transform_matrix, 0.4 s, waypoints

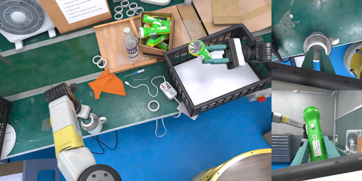R 646 64 291, 8 96 25, 96 -14 24, 38. L 587 600 112, 0 0 -100, -45 -89 1, 16. Camera 234 335 976, 45 2 -89, -22 -97 -13
right matrix: -0.272 0.959 0.079 0.646 -0.223 -0.143 0.964 0.064 0.936 0.244 0.253 0.291; gripper: 0.038
left matrix: 0.895 -0.447 -0.003 0.587 -0.447 -0.895 -0.005 0.600 -0.001 0.006 -1.000 0.112; gripper: 0.016

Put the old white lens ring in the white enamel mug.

right matrix: -0.271 0.959 0.079 0.646 -0.225 -0.143 0.964 0.064 0.936 0.244 0.254 0.291; gripper: 0.028
left matrix: 0.894 -0.447 -0.004 0.588 -0.447 -0.894 -0.005 0.598 -0.001 0.006 -1.000 0.020; gripper: 0.022
